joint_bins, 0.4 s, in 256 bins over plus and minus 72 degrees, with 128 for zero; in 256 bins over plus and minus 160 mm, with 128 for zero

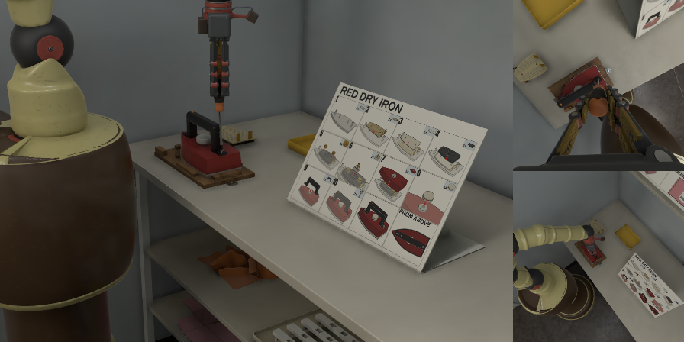R joints 13 -8 32 113 0 43 -156, 434 -90 240, 0 0 -100, -61 -80 0, 30. Torso joints 252. Base. Camera -667 -1412 701, 63 68 -37, 74 -68 1

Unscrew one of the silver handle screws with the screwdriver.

128 128 128 128 128 128 114 42 128 128 128 128
